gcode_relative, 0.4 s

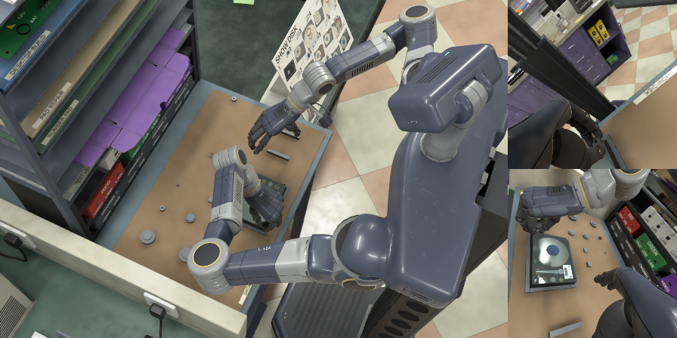R 398 -152 985, 0 0 -100, 64 76 0, 96, tips 15 -18 120, 21 110 122, 4 112 122, -12 113 119, -27 106 101. L 333 64 931, 0 0 -100, 100 -9 0, 5, tips 19 -34 124, 24 -56 126, 6 -52 125, -10 -42 56, -22 -42 52. Base. Camera 129 654 2359, 18 -45 -88, -91 -42 3

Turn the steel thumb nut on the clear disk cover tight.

T1 G91 G1 X-0.1 Y-0.5 Z0.0
T2 G91 G1 X0.5 Y-1.1 Z0.0 A-0.1 B0.2 C-12.6 S0.0
T2 M100 (thumb) -1.1 2.6 0.9
T2 M100 (index) 0.4 0.7 -0.1
T2 M100 (middle) 0.5 -1.4 1.2
T2 M100 (ring) -0.5 -1.0 -0.4
